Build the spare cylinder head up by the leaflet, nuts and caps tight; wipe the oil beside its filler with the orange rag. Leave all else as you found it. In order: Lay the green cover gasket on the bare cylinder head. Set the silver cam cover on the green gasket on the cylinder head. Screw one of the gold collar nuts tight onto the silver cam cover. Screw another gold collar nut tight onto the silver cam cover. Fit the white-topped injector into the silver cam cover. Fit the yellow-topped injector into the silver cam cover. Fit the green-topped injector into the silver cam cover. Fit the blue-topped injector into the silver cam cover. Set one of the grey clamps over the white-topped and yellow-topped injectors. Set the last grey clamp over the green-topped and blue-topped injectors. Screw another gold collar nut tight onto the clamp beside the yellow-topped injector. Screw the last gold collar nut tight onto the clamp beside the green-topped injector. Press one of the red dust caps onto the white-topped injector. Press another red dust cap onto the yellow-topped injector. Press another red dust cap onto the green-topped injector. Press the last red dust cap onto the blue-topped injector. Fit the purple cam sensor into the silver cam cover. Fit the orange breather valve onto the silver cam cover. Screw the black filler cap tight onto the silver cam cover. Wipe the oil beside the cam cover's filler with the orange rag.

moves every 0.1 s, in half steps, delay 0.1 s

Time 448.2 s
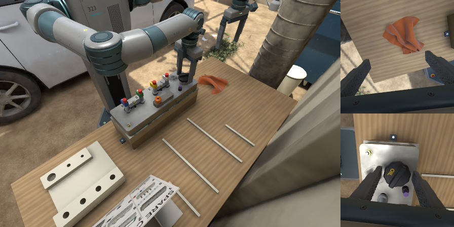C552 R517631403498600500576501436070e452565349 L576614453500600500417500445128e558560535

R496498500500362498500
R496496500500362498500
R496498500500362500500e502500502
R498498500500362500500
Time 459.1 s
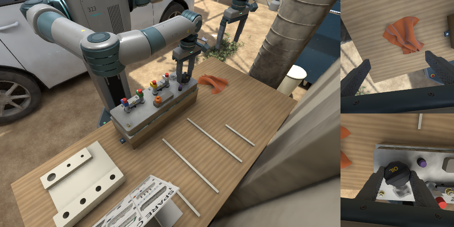C552 R517633403500600502418501443058e451564347 L576614453500600500417500445128e558561535

hold
hold
R498498500498512502500e505494507
R498498500498524502500
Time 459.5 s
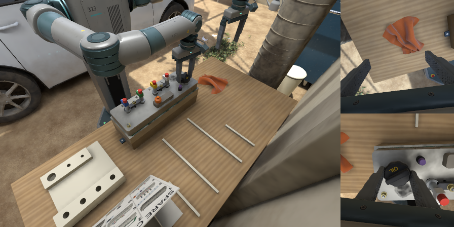C552 R517633403500600502417501445058e451564347 L576614453500600500417500445128e558561535

R498498500498534502500
R498498500498536502500
R498498500498536502500
R498498500498538502500
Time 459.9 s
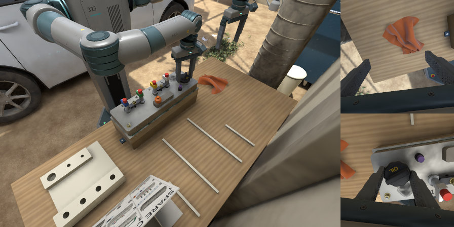C552 R517633403501600502408501460058e451564347 L576614453500600500417500445128e558561535

R498498500498538502500
R498498500500538502500
R498498500500538502500
R498498500500538502500e504494504
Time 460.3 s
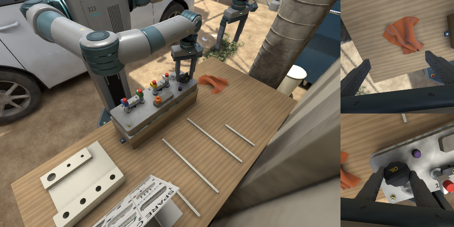C552 R517633403501600502402501479058e451563347 L576614453500600500417500445128e558561535

R498498500500532502500
R498498500500526502500
R498498502500522502500
R498498500500496500500
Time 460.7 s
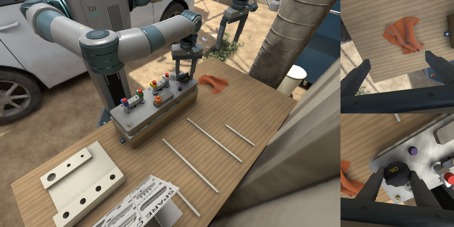C552 R517633402501600502400501493059e451562348 L576614453500600500417500445128e558560535

R498498500
R498498500500490498500
hold
hold
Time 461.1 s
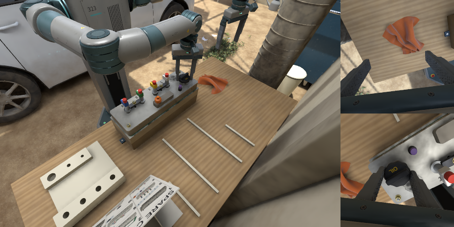C552 R517633403500600502400500492058e451563348 L576614453500600500417500445128e558560535

R498498500500504498500
R498498500500512498500
hold
hold
R498498500500506498500
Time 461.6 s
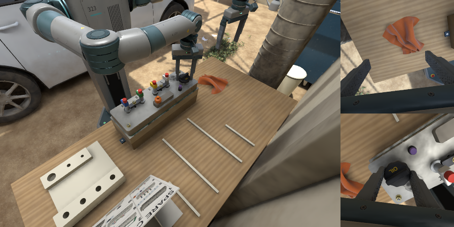C552 R517633403500600502400500495058e451563348 L576614453500600500417500445128e558560535

hold
hold
R498498500500508498500
R498498500500512498500
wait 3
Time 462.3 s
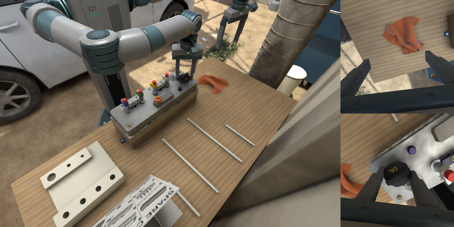C552 R517633402501600502400501497058e451563348 L576614453500600500417500445128e558560535

hold
R498498500500508498514 L491546489500470500481
R498494500 L486596478500440500462
R498468500 L481640470500416500500
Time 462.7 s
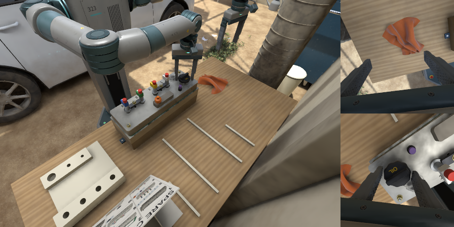C552 R517633402501600502400501499072e451563347 L576620451500600500424500435092e559562534

R496436500 L480654467500408500478
R496406500 L480656467498406500500e510552469
R492392497500500500500 L479648469498410500500e508550469
R482398484500494500500 L482604478498434498500e507532471
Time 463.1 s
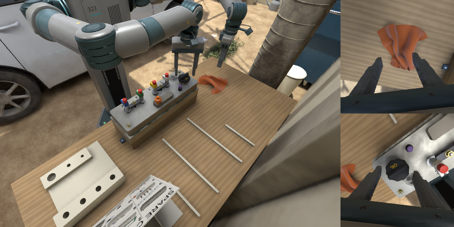C552 R517621402502600502400501500072e450556347 L573646446500600500467500406070e560571530

R466412466500488500509 L489556489e504518480
R437444432500480500500
R413468403500470500510e411490421
R395488383500464500500
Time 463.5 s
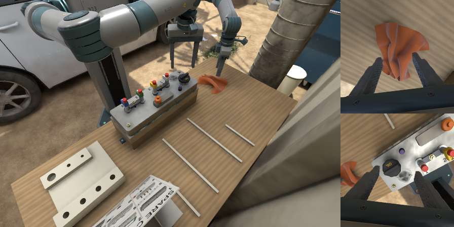C552 R510610393502600502400502491088e441550340 L572653445500600500482500402070e561573528

R388496376500460502507 L496498500
R384500374498460502500
R386500374498460502507
R384502374498460502500
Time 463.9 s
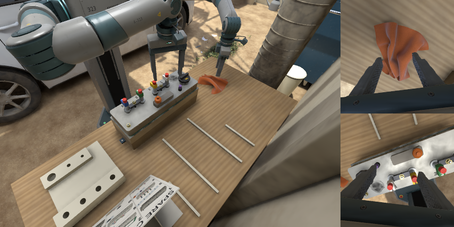C552 R492609373502600501405502469102e421552325 L572653444500600500482500402070e561572528

R384502374500460502506
R384502374500460502500e361516450
R386500374498460502507
R386500374498460500500
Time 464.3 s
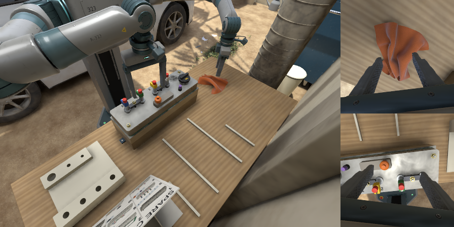C552 R474610352501600501415501448115e397555315 L572653444500600500482500402070e561572528

R386500374498460500507
R386500374498460500500
R386500374498460502506
R386500374498460502500
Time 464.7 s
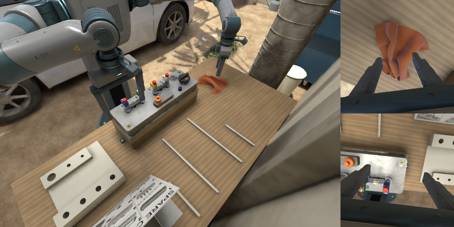C552 R456610331501600501429502430128e374559312 L572653444500600500482500402070e561572528

R391500381498462502500e385512505
R419500414498472500500
R455500453
hold
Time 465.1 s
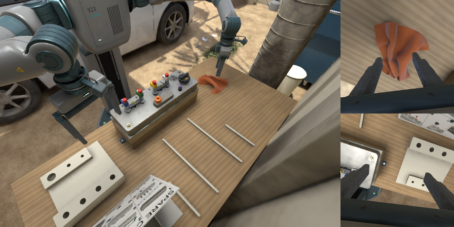C552 R442610315501600501442501419128e358561312 L572653444501600500482500402070e561573528

hold
R500498500500500502500
R498498502
hold
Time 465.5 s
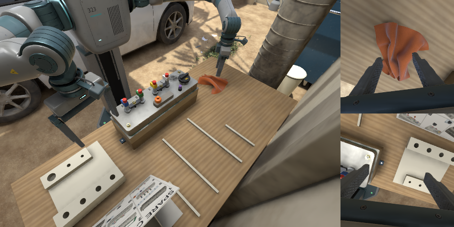C552 R442610314501600500442501418128e358561312 L572653444500600500482500402070e561573528

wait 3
R500498504
hold
R500498504
hold
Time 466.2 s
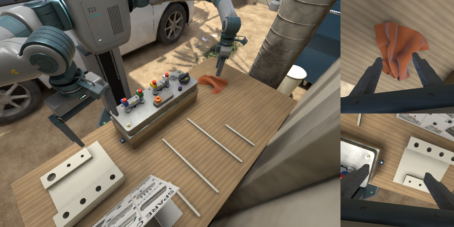C552 R442610315500600500442500418128e358561312 L572653444500600500482500402070e561573528

hold
L498534502500500502500
L500568502
L500592502
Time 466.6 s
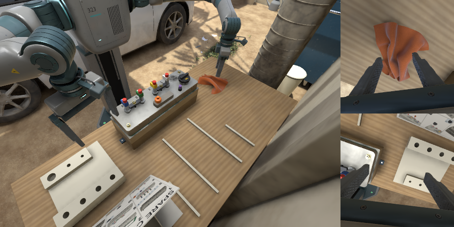C552 R442610315501600500442501418128e358561312 L572657444500600500482500402070e561575528

L500590502
L498574502
L498558502
L498544500
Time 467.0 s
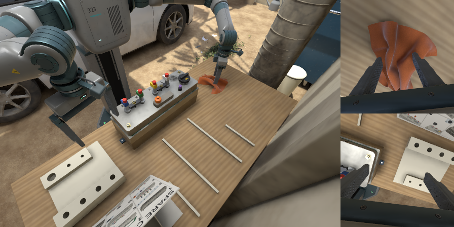C552 R442610315500600500442501418128e358561312 L572671445499600500482500402070e561580526

L498536500
L498522500
hold
hold
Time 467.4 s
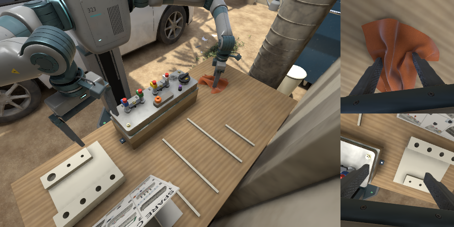C552 R442610315501600500442501418128e358561312 L572675444499600500482500402070e561582525

L500500502500500500460
L500500502500500500460
L500500502500500500460
L498500502500500500490
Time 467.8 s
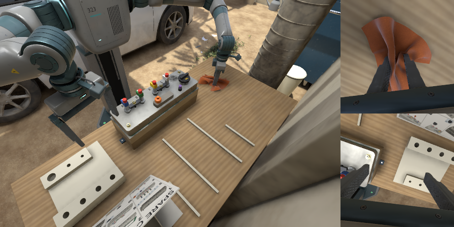C552 R442610315501600500442501418128e358561312 L572675444499600500482499402028e561582525

L498500502500500500490
L498498502500500500490
L498500502500500500490
L498500502500500500490
hold
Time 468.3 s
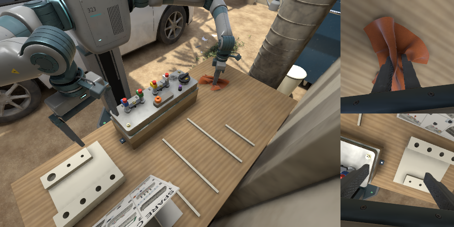C552 R442610315501600500442501418128e358561312 L572675444499600499482499402018e561582525

L498500502500500498495
L500500502502500498495
hold
L500500502500500500500
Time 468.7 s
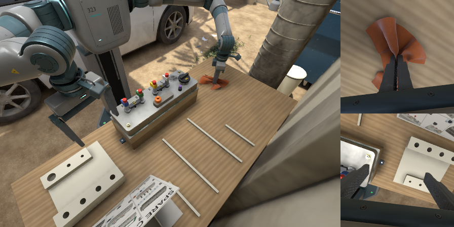C552 R442610315501600500442501418128e358561312 L572675445500600500482500402004e561582525

hold
hold
hold
hold
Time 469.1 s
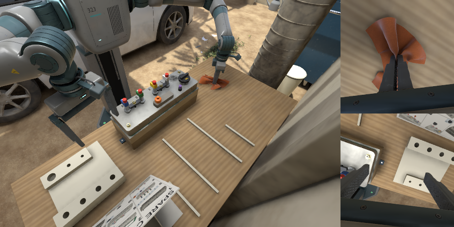C552 R442610315501600500442501418128e358561312 L572675445500600499482499402004e561582526

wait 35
L498470500e503480494
L494438499502502500500e502472502
L473406491500516500500e502462498
Re504504498 L446390482500532500500e505462495
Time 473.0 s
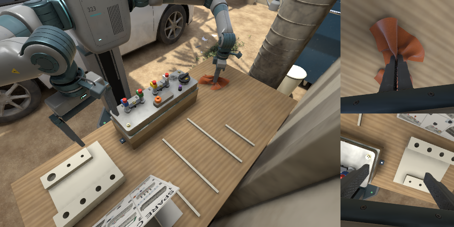C552 R442610315500600500442500418128e358560312 L571668444499600500480500402004e561579526

L425382471500546500500e506460483
L413380468500554500500
L407380465500558500500
L405380467500560500500
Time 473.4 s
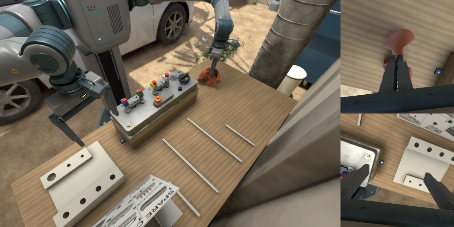C552 R442610315501600500442501418128e358560312 L558649439500600499454499411004e561572524

L405380467502560500500e508448449
L405380467502560500500
L405380467502558500500
L405380467500558502500
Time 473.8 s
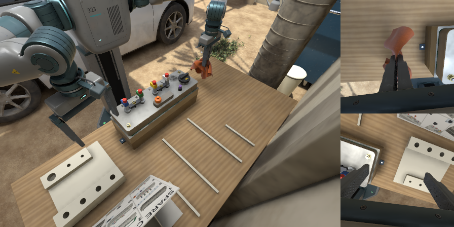C552 R442610315501600500442501418128e358561312 L544630433500600500427500431004e563564516

L405380469500558502500
L411386469500556502500
L434418480502540500500
L463454490502522500500
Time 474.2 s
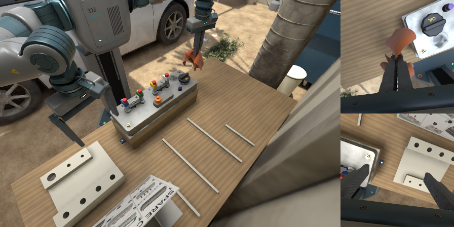C552 R442610315501600500442501418128e359561312 L530612428500600500410500457004e563554506

hold
hold
hold
hold
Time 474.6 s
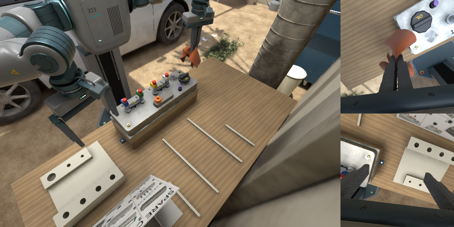C552 R442610315501600500442501418128e359561312 L528610427500600500408500460004e562553504

hold
hold
hold
hold
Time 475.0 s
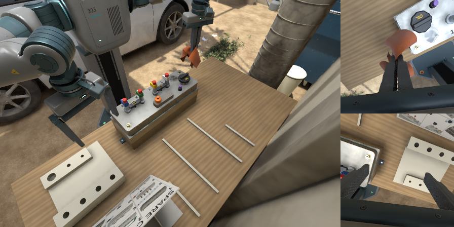C552 R442610315501600500442501418128e358561312 L528610427500600500409500460004e562553504

L461508475
L421516449
L389524429498502500500
L382530424
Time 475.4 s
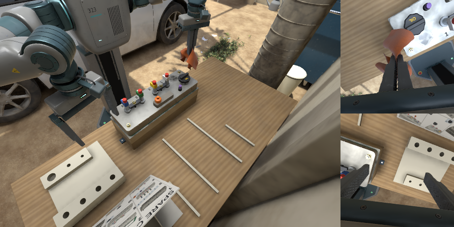C552 R442610315500600500442500418128e358561312 L519612421500600500408500460004e562553493

L400540438
L427552455e484516412
L457566473
L476574485
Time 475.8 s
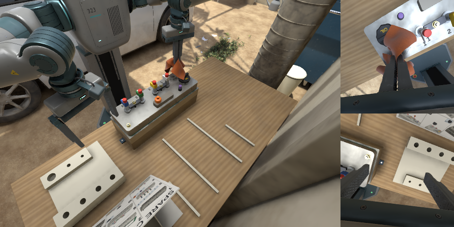C552 R442610314501600500442501418128e358561312 L505620412500600500408500460004e560555477

L487578492
L491576495
L494564497
L496550500
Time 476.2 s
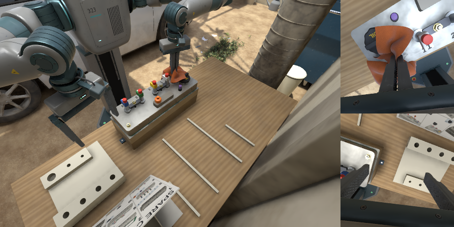C552 R442610315501600500442501418128e358561312 L504633410500600500408500460004e560562474

L498532502
hold
hold
hold
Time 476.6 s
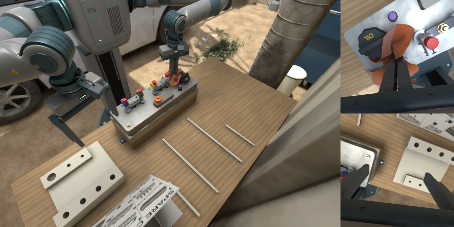C552 R442610315501600500442501418128e358561312 L503637410500600499408500460004e560565473

hold
hold
L499502492
L500502484
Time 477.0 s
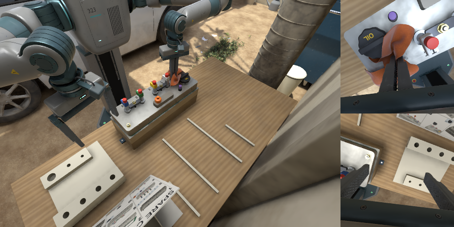C552 R442610315501600500442501418128e358561312 L503637410500600499408500460004e560565473

L506504487
L516504500
L522504519
L527504531
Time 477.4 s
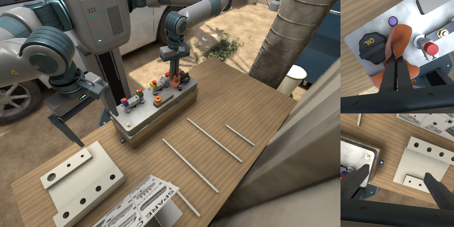C552 R442610314501600500442501418128e358561312 L505637408500600499408500460004e560565474

L518504536
L506504535
L489504523
L477504511
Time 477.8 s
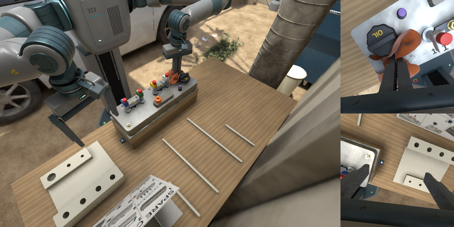C552 R442610315501600500442501418128e358561312 L507637413500600499408499460004e561566479

L466504494
L460504481
L463504470
L470504464
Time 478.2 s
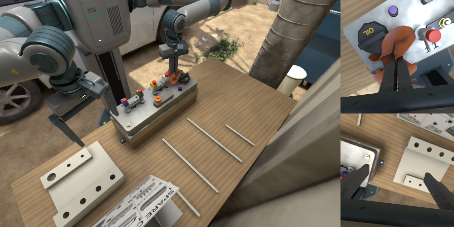C552 R442610315501600500442501418128e359561312 L501637411500600499408500460004e560566473

L486504468
L501504476
L517504490
L530504503
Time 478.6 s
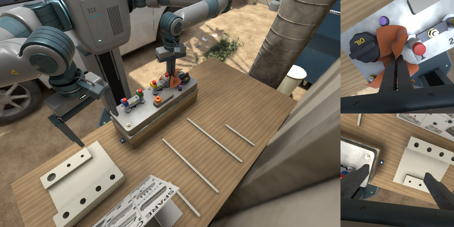C552 R442610315501600500442501418128e359561312 L500637406500600500408500460004e558566468

L538504519
L541504531
L534504540
L521504541
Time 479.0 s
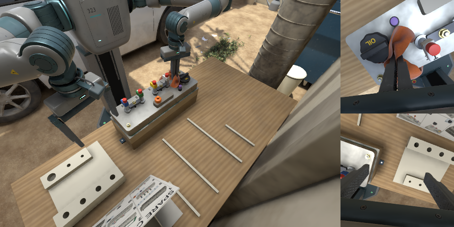C552 R442610315501600500442501418128e358561312 L506637409500600499408499460004e561566475

L506506535
L491504525
L477504509
L464504496
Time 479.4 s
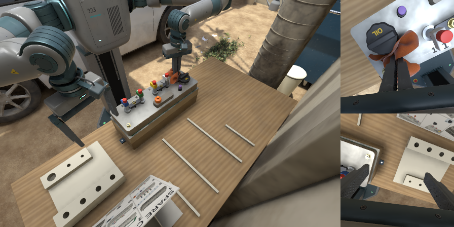C552 R442610315501600500442501418128e358561312 L506637413500600499408499460004e561567478

L460504481
L461504471
L472504467
L484504468
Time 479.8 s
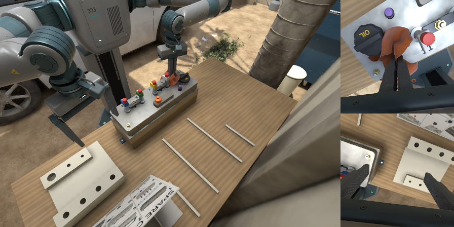C552 R442610315501600500442501418128e359561312 L500637409500600499408500460004e559567471

L503504476
L518504488
L530504503
L538504519
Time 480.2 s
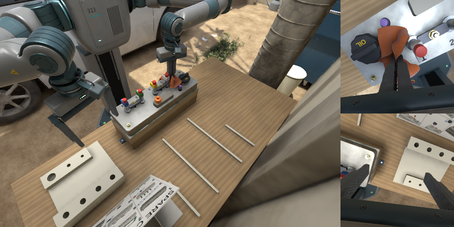C552 R442610315501600500442501418128e358561312 L502637406500600500408500460004e559567469

L538506533
L534506540
L521504541
L506504535
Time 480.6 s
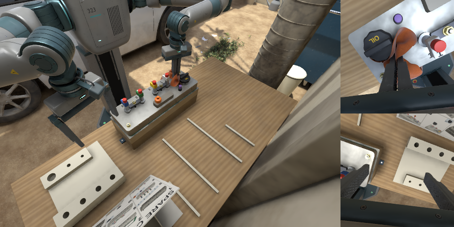C552 R442610315501600500442501418128e358561312 L507637411500600499408499460004e561567477

L489506523
L475506509
L464506496
L460504481
